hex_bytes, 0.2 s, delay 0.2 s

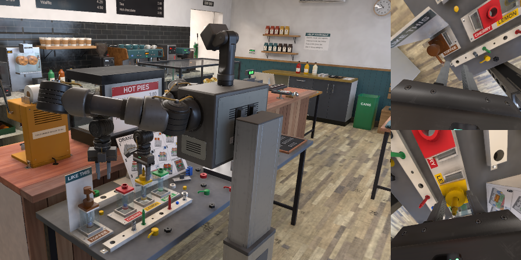R -232 698 1483, 0 100 0, -74 0 68, 49. L -357 583 1230, -1 100 0, 98 1 18, 28. Base. Camera 856, 1 29 96, 100 -3 0

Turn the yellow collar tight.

8018038068017FA5598D7800800800800800800BDB800800800
